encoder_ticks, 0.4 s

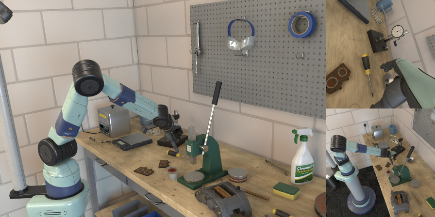R joints 32 37 56 108 16 21 -100, 512 213 95, 37 6 -93, 0 100 6, 96, tips 15 -12 123, 23 105 124, 6 105 125, -9 40 66, -22 39 60. Camera 504 -1213 668, -3 96 -26, 100 1 -7
2409,2468,2688,3275,2228,2288,913,96,15,-12,123,23,105,124,6,105,125,-9,40,66,-22,39,60

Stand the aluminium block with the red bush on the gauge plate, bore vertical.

2785,2592,2909,3481,2137,2194,631,96,15,-12,123,23,105,125,6,105,125,-9,40,66,-22,39,60
